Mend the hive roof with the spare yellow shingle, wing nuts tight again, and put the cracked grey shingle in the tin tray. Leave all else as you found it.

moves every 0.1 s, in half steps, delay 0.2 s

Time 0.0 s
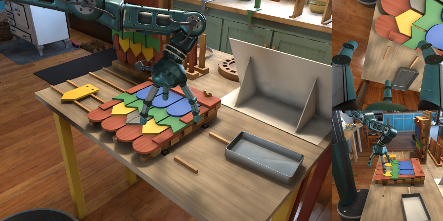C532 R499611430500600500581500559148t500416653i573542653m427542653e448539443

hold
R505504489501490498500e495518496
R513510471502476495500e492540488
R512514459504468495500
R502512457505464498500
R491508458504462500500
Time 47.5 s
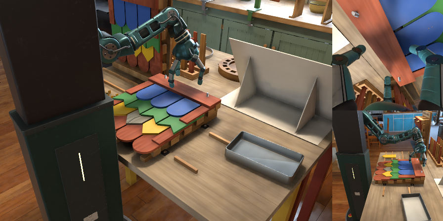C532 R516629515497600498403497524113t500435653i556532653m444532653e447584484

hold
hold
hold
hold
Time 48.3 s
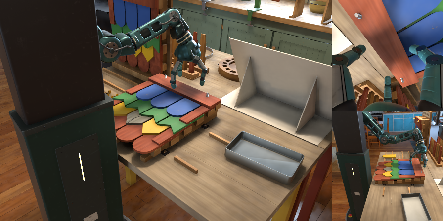C532 R516631515498600498403498524113t500435653i556532653m444532653e446585484

R500520500
hold
hold
hold
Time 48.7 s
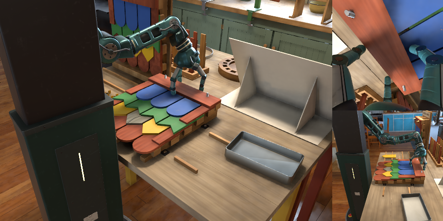C532 R516636515498600497403498524113t500435653i556532653m444532653e446585484

Rt500507500i496498500m504498500
hold
Ri496498500
Ri496498500m504498500
Ri496498500m504498500
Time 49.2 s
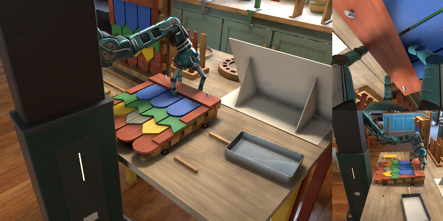C532 R516636515498600497403499524103t500442653i553530653m447530653e446585484

Ri496498500m504498500
Rt500502500i496498500m504498500
Rt500503500i496498500m504498500
Rt500503500i499500500m504498500
Rt500503500m504498500
Rt500498500m504498500
Rm504498500
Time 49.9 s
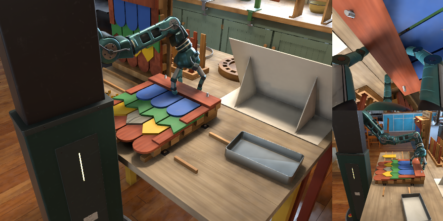C532 R516636515498600497403499524095t500444653i550529652m453527653e446585484

Rt500504500i493496500m506497500
Rt500511499i486492499m512493498
Rt500516499i480489498m518490497
hold
Rt500513498i477487497m518489497
hold
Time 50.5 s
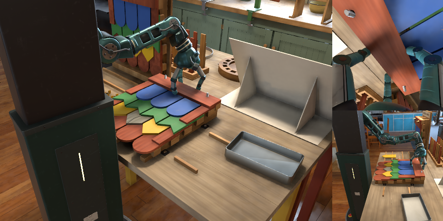C532 R516636515498600497403499524087t500450652i549528652m457525652e446585484

R499492497i477487497
R499482497m516491497
R499472497m516492497
R496468498
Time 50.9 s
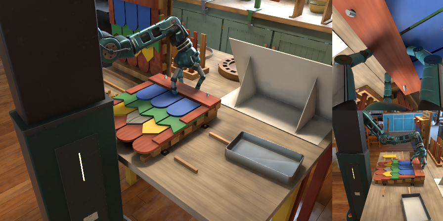C532 R516635515498600497403499524085t500453652i550529653m459524652e446585484

R496468498m516492497
R499470497m516493497
R499476497m516493497
Rt500508499m515494497
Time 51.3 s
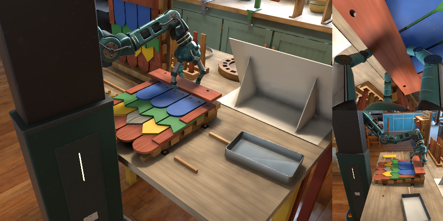C532 R516628515498600497403499524084t500454652i550529653m460523652e446584484

hold
hold
R485498504500494500500
R465498508500488500500
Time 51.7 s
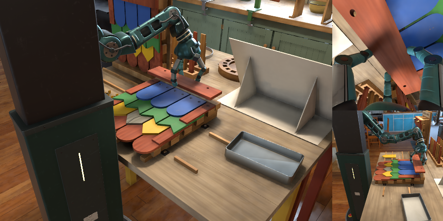C532 R516627515498600497403499524083t500454652i550529653m460523652e447584484

R444498512500482500500
R430498519502478501500
R415500523502474501500
R405500525499468502500
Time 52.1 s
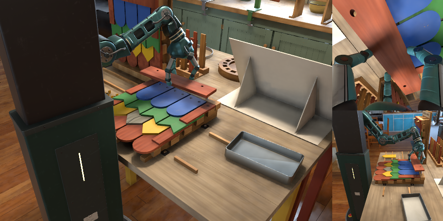C532 R505627518498600497401499512083t500454652i550529653m460523652e439589483

R398500526499466502500
R399498529502466501500
R399498529502466501500
R401500529499466502500
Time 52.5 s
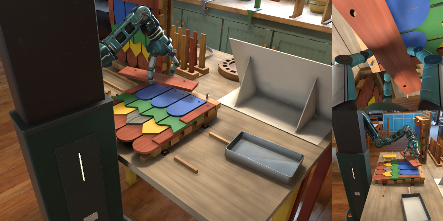C532 R485627523499600498401499488083t500454652i550529653m460523652e426597479

R400500531499466502500
R401500534501466503500
R403500535501466503500
R405498535501466503500
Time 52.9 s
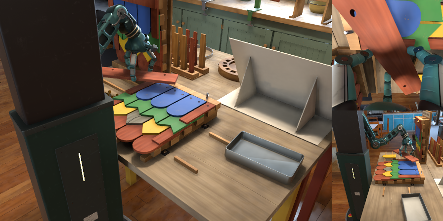C532 R463627530500600497407499463083t500454652i550529653m460523652e415601476

R403498539502464501500
R402500541502464501500
R406500543501464503500
R407498545499464502500
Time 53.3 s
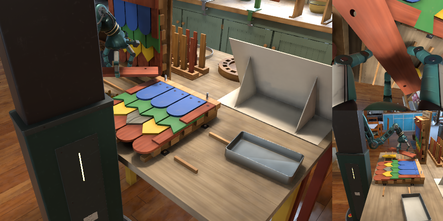C532 R443626538500600498420499441083t500454652i550529653m460523652e408602475

R409498546500464500500
R409498549502464501500
R409498549501464503500
R411498550501464503500
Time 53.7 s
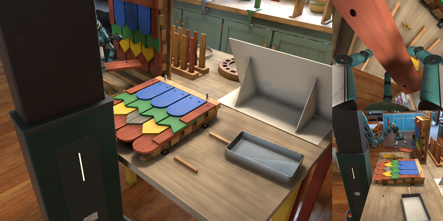C532 R423626548501600498438499421083t500454652i550529653m460523652e403602478

R413500550502464501500
R413502550502464501500
R418514550502466501500
R427534544501470503500
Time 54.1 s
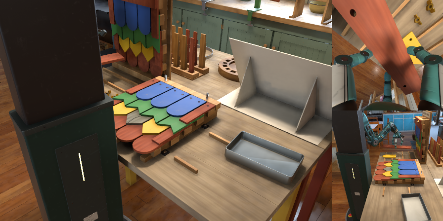C532 R404627559501600499461499408083t500454652i550529653m460523652e398599485

R452566529501480503500
R479586512502490501500
R497582501
R503562497
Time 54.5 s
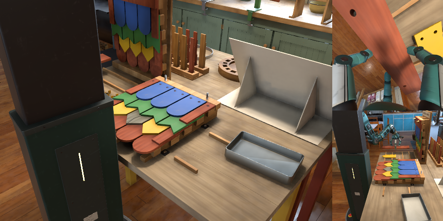C532 R393639566501600499477499403083t500454652i550529653m460523652e396599486

R503538497
R501522498
R500510500
hold
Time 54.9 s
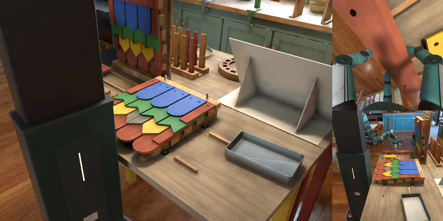C532 R393648565501600499477500403083t500454652i550529653m460523652e396600483

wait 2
Rt500487500i504502500m492505500
Ri506503500
Rt500487500i507504499m492505500
Rt500491499i507504499m491505500
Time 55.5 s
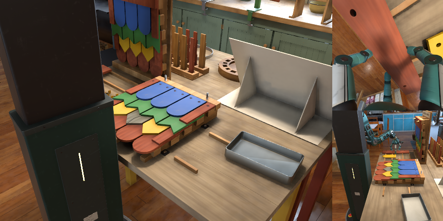C532 R393649565501600500476500403089t500449652i551530653m458524652e396600483

Rt500499500i504502500m495503500
Rt500502500m498501500
Rt500504501i501501501
Ri501501501
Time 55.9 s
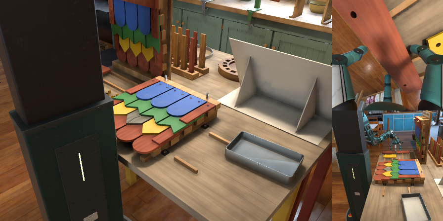C532 R393649565501600500476500403107t500440652i559534652m449529652e396600483

Ri502501501
Ri502501500
Ri503502500
Ri503502500
R500494500i506503500
R500458500i506503500
R503418497500502500500i506503499
R519408487500508500500i506504499
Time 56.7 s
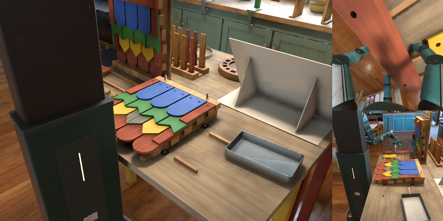C532 R393648565501600499476500403110t500442652i565538653m450529652e396600484

R538420474500514500500i506504499
R563452458502522501500i506503499
R580480446502530501500
R587496439500532500500
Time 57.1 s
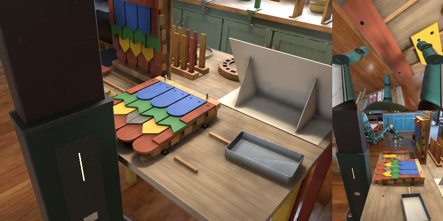C532 R399630562500600501469501405116t500442653i573542652m450529652e398600483

R587500439501534498500
R587502439503534499500
R585502440503532499500
R585500440503532499500
